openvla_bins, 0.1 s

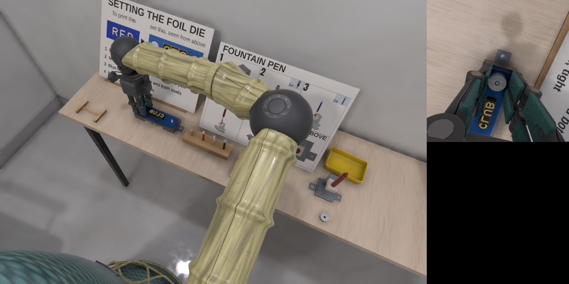R -250 -130 933, -5 51 86, 41 -77 48, 29. Base. Camera 801, 5 -51 -86

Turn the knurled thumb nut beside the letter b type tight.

132 132 126 128 128 128 66 128 128 128
